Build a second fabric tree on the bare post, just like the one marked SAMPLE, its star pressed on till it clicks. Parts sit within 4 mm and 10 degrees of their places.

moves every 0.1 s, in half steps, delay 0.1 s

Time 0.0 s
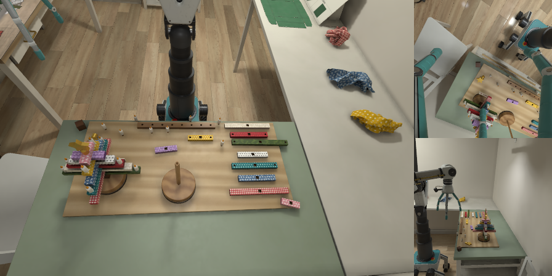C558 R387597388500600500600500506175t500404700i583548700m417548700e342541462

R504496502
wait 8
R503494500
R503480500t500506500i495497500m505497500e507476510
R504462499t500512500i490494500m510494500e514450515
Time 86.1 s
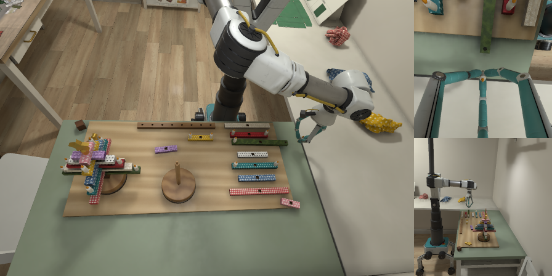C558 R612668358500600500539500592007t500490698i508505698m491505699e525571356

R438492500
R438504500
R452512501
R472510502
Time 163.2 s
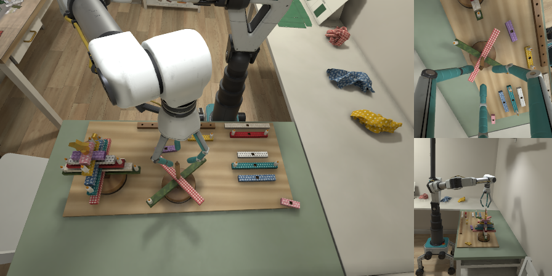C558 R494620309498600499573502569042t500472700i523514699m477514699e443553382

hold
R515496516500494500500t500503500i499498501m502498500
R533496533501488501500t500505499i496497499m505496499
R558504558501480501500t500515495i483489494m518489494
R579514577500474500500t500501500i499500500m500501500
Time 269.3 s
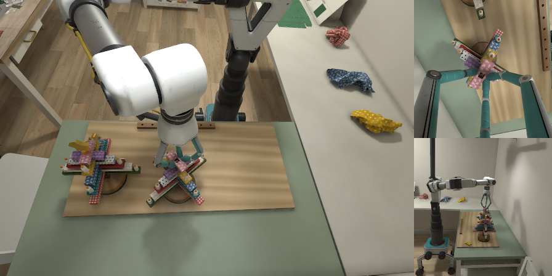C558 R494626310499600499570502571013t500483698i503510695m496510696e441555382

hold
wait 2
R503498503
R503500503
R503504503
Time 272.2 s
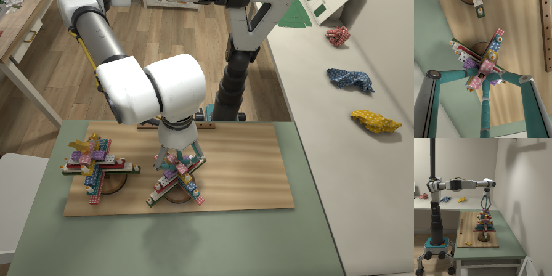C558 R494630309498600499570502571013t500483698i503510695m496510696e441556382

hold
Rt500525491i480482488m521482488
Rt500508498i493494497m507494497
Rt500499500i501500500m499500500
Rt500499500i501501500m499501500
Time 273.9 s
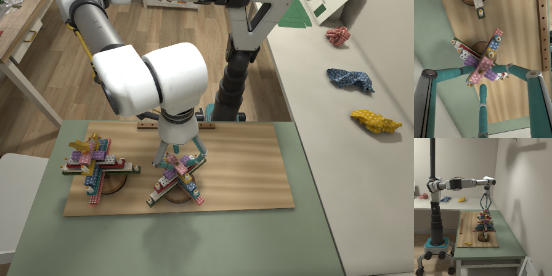C558 R495622311499600498566502575041t500473700i523514699m477514699e442554382

R570494555503426500500
R575546561503418500500e502516493
R572590558503422500500e500532489
R556616546501440499500e498544489
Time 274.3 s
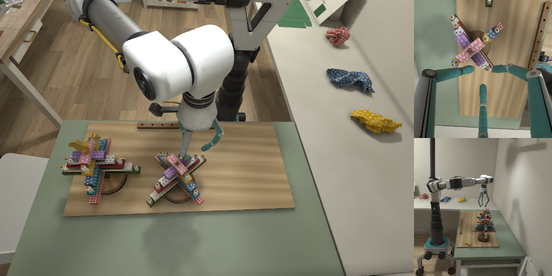C558 R506626319499600499529501596041t500473700i523514699m477514699e442555381

R538622533501460499500e499548487
R520604519501478499500
R509580510
R504546504
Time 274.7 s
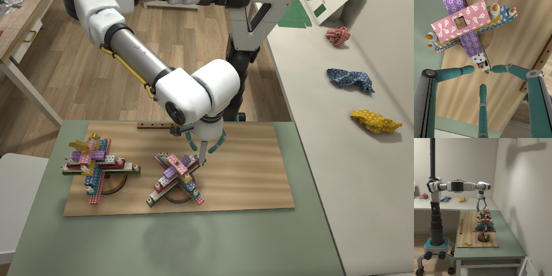C558 R511644323499600500512500599041t500473700i523514699m477514699e443561379

hold
hold
hold
hold
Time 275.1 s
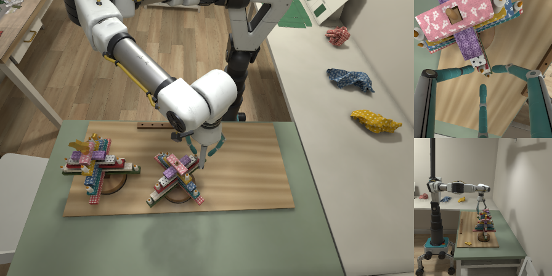C558 R511647323500600500511500599041t500473700i523514699m477514699e443563379

R500498506
R497498508
R494498511
R493498510
hold
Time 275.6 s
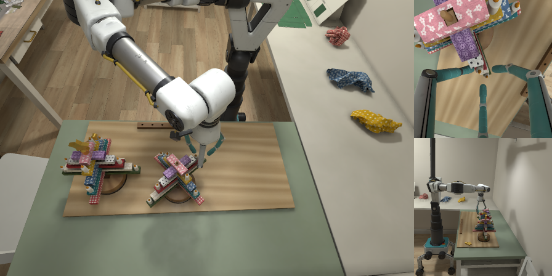C558 R510648325500600500511500599041t500473700i523514699m477514699e441563380

R500498506
hold
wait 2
R503496500t500497500i503501501m497501500
R504492499t500495500i505502501m495503500
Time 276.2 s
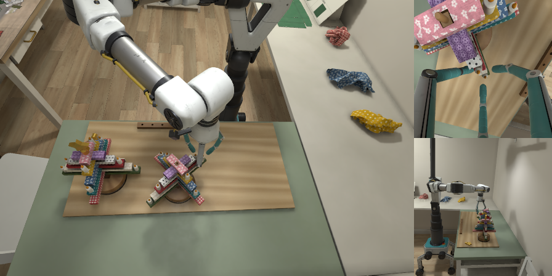C558 R510648325500600500511500599042t500473700i523514699m477514699e441563380

R504476499i504502500m496502500
R503454500
R497426506500498500500t500499500
R488406514500492500500
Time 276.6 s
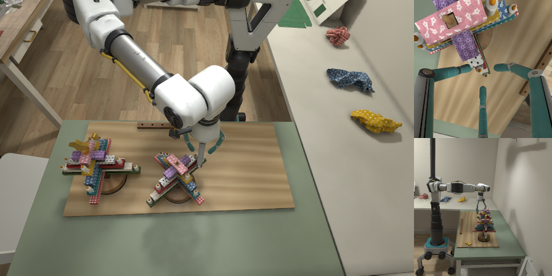C558 R510644324500600500511500599051t500468700i528516699m472516699e441561380

R460406531500476500500
R428418549501460499500e442484570
R394446565504442499500
R372472571504430499500
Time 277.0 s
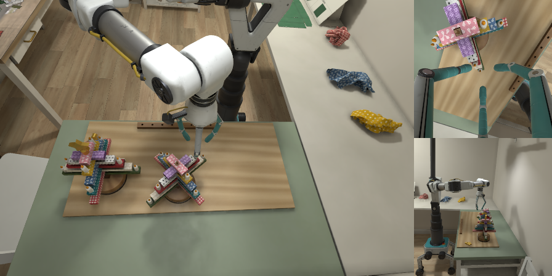C558 R502629329500600500497500600052t500468700i528516699m472516699e433558390

R360500572504424499500
R354516566504422499500
R352528560504420499500
R352536554504420499500
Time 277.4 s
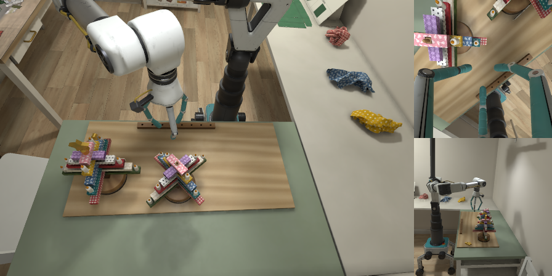C558 R479629340501600502457499590052t500468700i528516699m472516699e420565408

R352546546504420499500
R351552539503422497500
R353556532503422497500
R352562527503424497500
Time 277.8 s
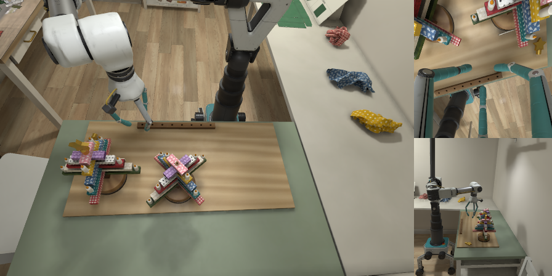C558 R455637347502600505422498562052t500468700i528516699m472516699e414573425

R353566520503426497500
R355572513503428497500
R357578506502430496500
R363582501502432496500
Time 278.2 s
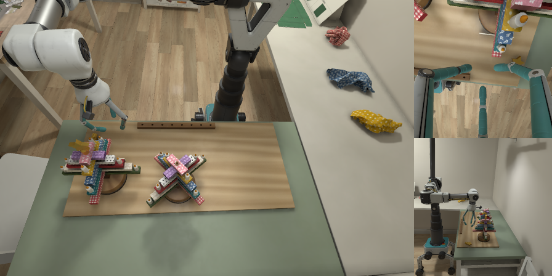C558 R431648350502600507403500526052t500468700i528516699m472516699e412577433

R378584497500440497500
R398584496500448497500
R428574495499464499500
R456560497500476500500e502500479
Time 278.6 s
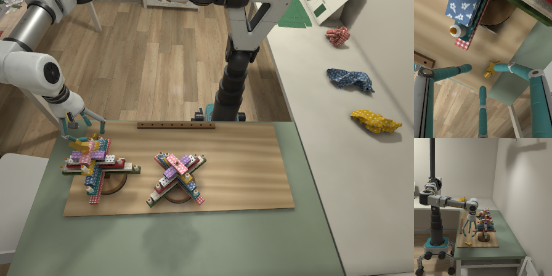C558 R411663349502600509400503493052t500468700i528516699m472516699e412578431

R479538498e501498483
Re502496490
hold
hold
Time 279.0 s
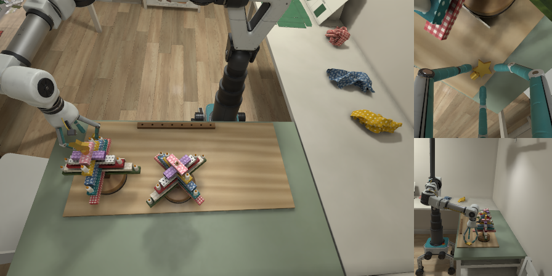C558 R406669349502600509401503486052t500468700i528516699m472516699e412578430

R503496503
hold
R503506503
R503524503500498500500
R503536503
